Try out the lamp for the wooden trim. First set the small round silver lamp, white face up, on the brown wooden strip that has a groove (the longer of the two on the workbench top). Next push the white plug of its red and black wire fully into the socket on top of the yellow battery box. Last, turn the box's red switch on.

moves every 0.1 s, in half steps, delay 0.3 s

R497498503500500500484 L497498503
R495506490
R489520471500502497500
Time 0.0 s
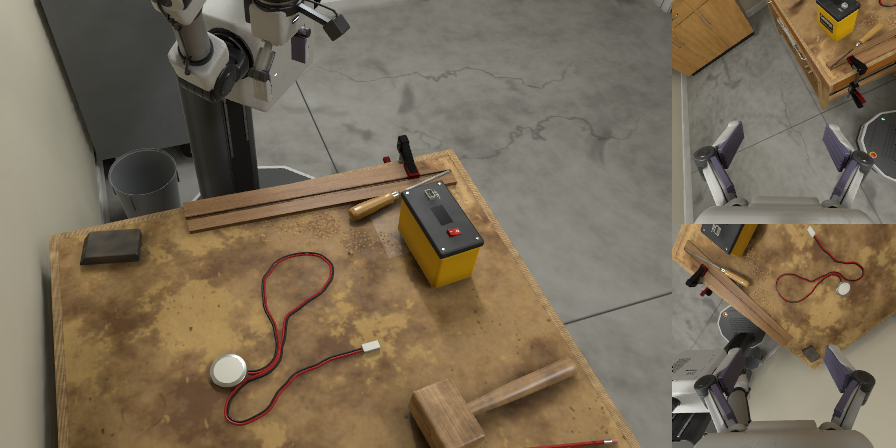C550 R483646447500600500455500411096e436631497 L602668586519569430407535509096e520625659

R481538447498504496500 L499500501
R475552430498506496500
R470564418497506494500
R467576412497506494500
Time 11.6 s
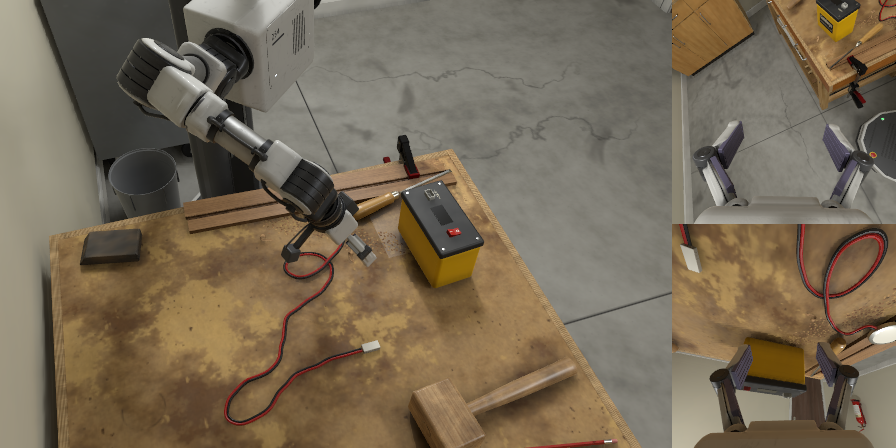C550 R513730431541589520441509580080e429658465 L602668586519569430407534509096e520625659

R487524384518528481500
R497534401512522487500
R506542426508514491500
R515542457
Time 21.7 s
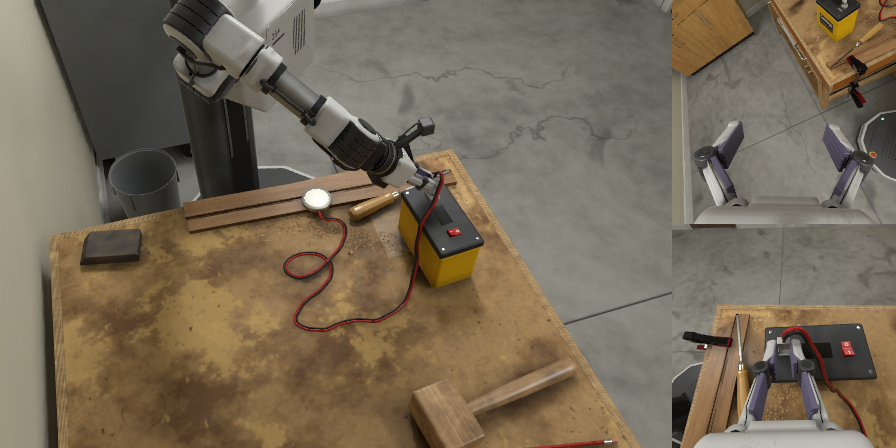C550 R548717463568569527536500407015e448644480 L602668586519569430407534509096e520625659

hold
hold
hold
hold
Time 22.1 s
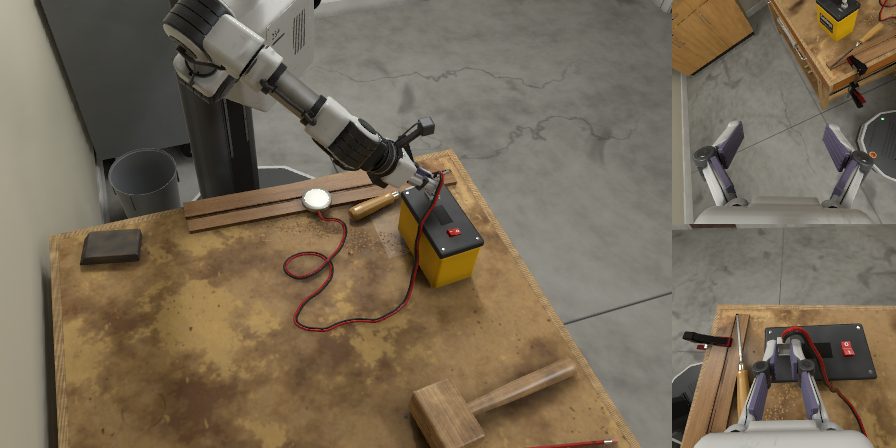C550 R548717463568569527536500407015e448644480 L602668586519569430407534509096e520625659

hold
hold
hold
hold
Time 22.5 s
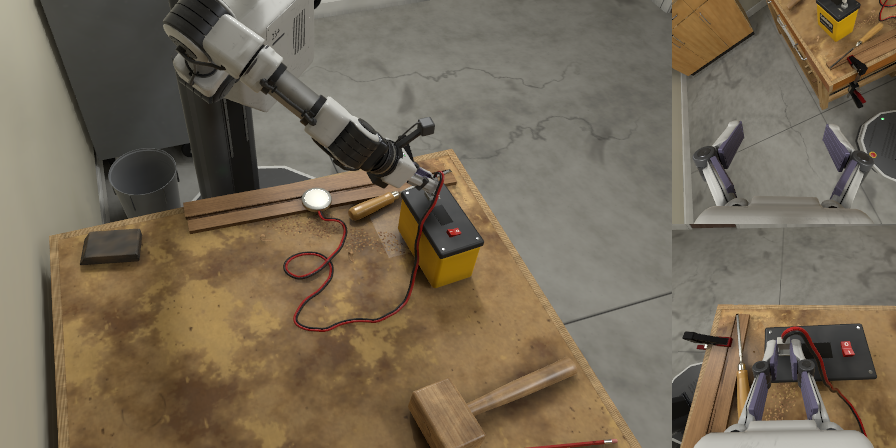C550 R548717463568569527536500407015e448644480 L602668586518569430407534509096e520625659

hold
hold
hold
hold
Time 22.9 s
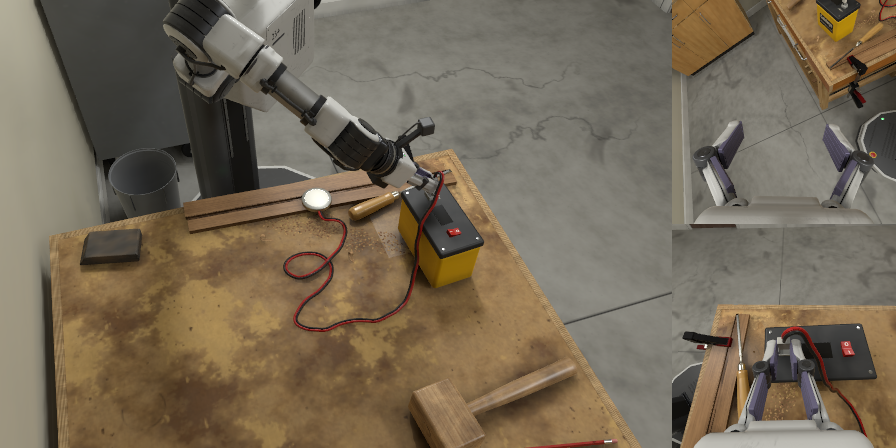C550 R548717463568569527536500407015e448644480 L602668586519569430407534509096e520625659

hold
hold
hold
hold
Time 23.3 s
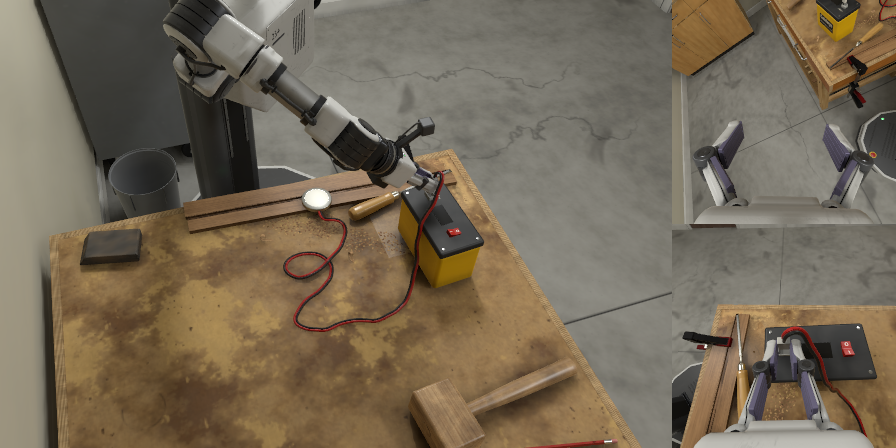C550 R548717463568569527536500407015e448644480 L602668586518569430407534509096e520625659

hold
hold
hold
hold
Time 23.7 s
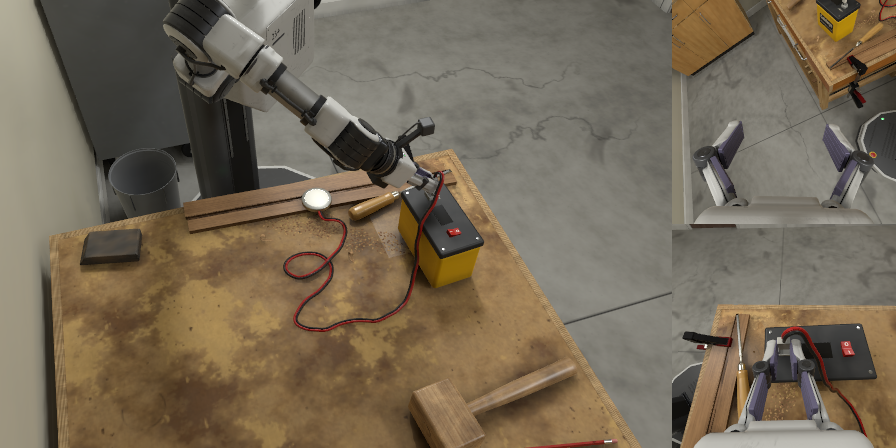C550 R548717463568569527536500407015e448644480 L602668586519569430407534509096e520625659

hold
hold
hold
hold
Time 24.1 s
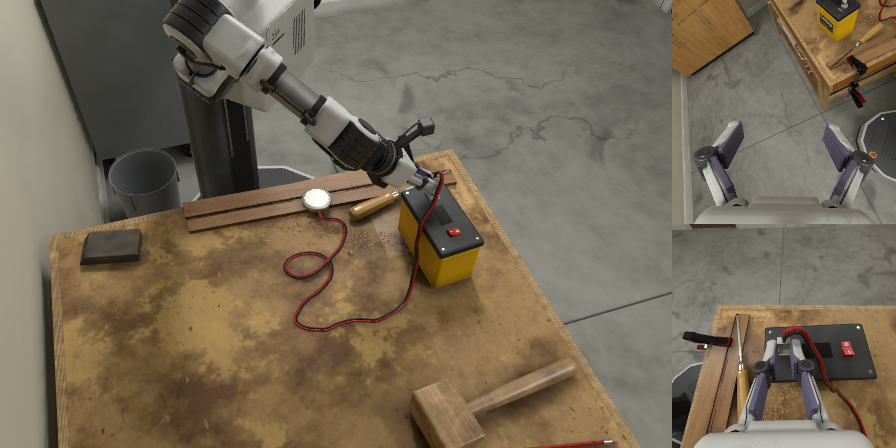C550 R548717463568569527536500407015e448644480 L602668586518569430407534509096e520625659

hold
hold
hold
hold
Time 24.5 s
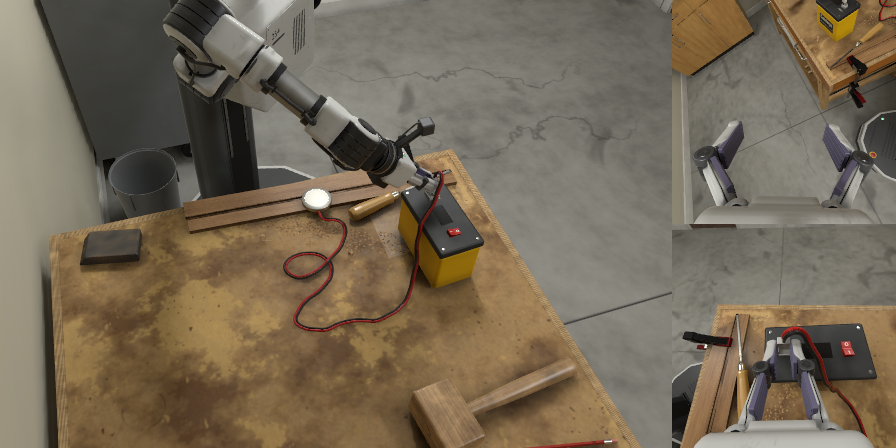C550 R548717463568569527536500407015e448644480 L602668586518569430407534509096e520625659

hold
hold
hold
hold
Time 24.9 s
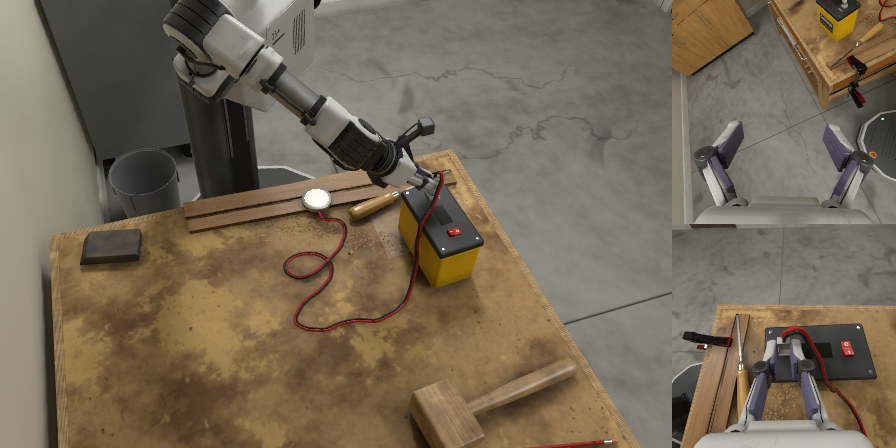C550 R548717463568569527536500407015e448644480 L602668586519569430407534509096e520625659

hold
hold
hold
hold
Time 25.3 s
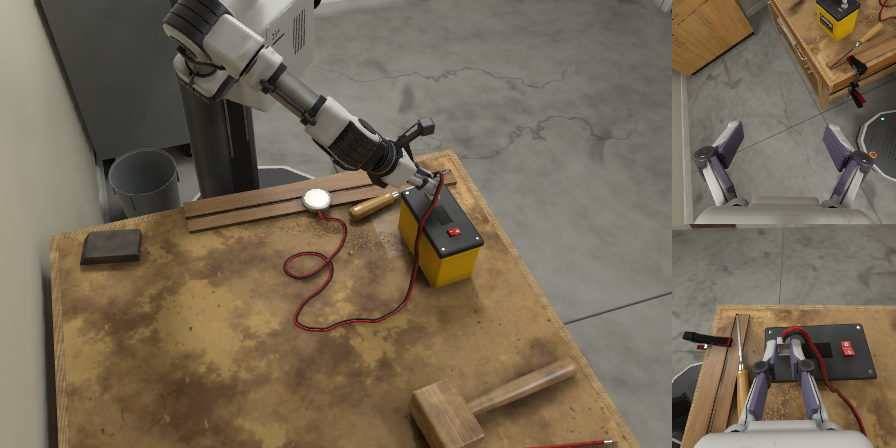C550 R548717463568569527536500407015e448644480 L602668586518569430407534509096e520625659

hold
hold
hold
hold
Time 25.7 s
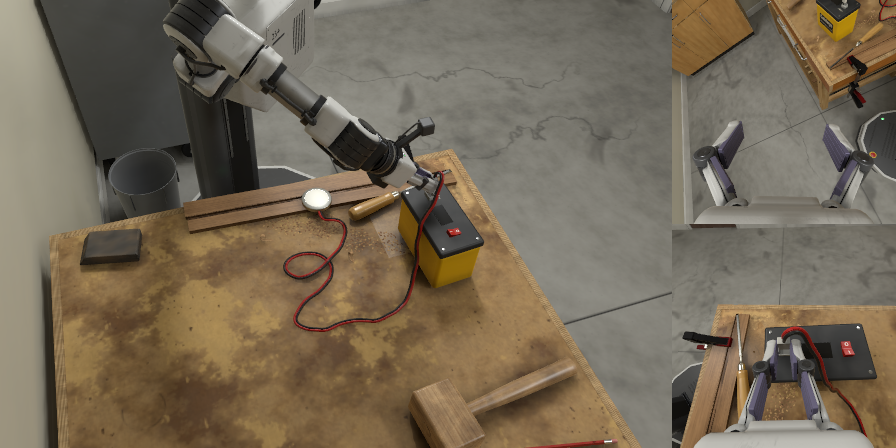C550 R548717463568569527536500407015e448644480 L602668586519569430407534509096e520625659

hold
hold
hold
hold
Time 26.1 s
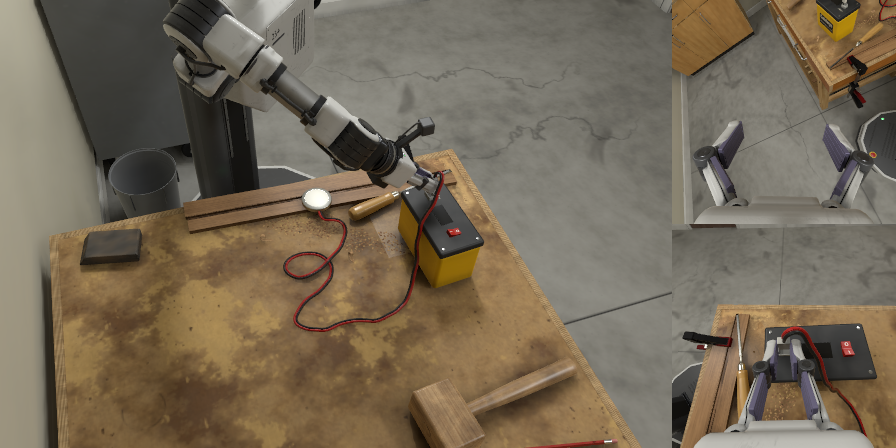C550 R548717463568569527536500407015e448644480 L602668586518569430407534509096e520625659

hold
hold
hold
hold
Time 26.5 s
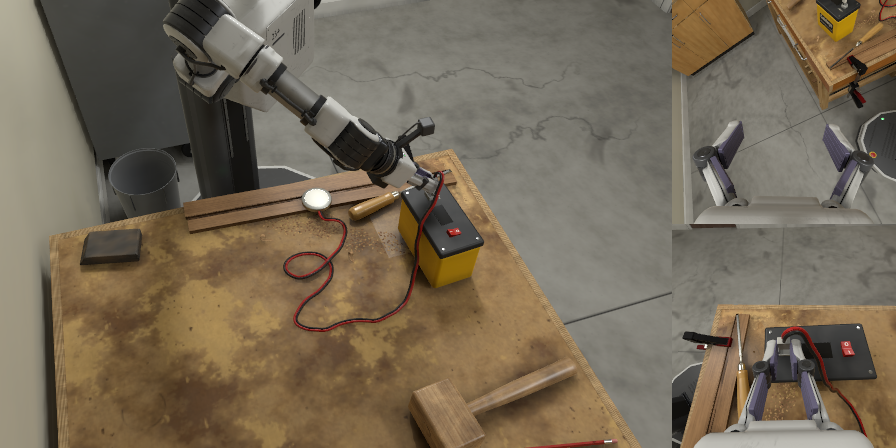C550 R548717463568569527536500407015e448644480 L602668586519569430407534509096e520625659

R494502500499496499500
R493508499500494497500
R493510499500494497500
R496510499
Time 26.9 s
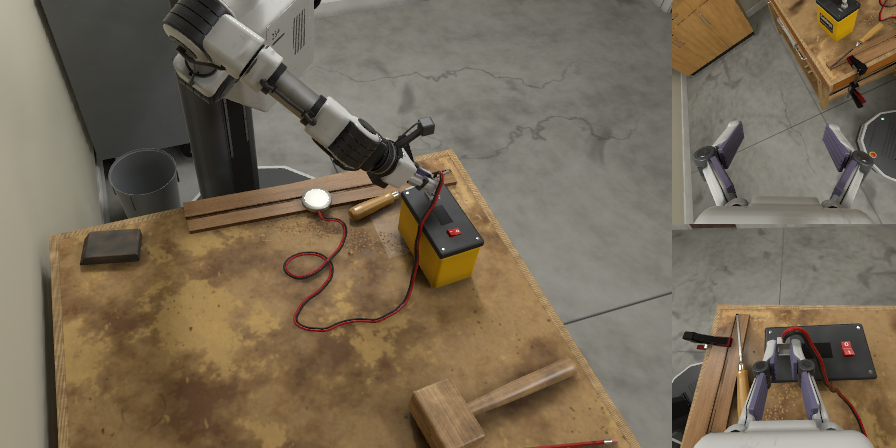C550 R548717463568569527537500407015e448644480 L602668586519569430407534509096e520625659

R497510500
R499512501
R500514503
R499518501
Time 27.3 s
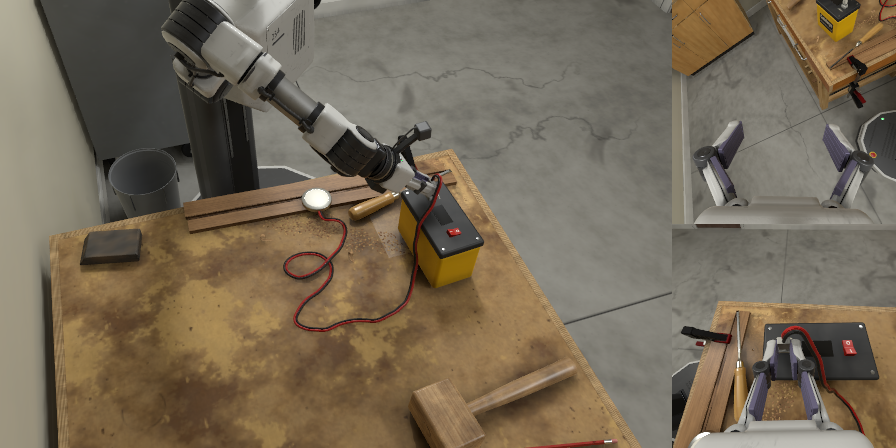C550 R547719463568568529540500408015e447646478 L602668586519569430407534509096e520625659

R499520501
R499522501
R499518501
hold
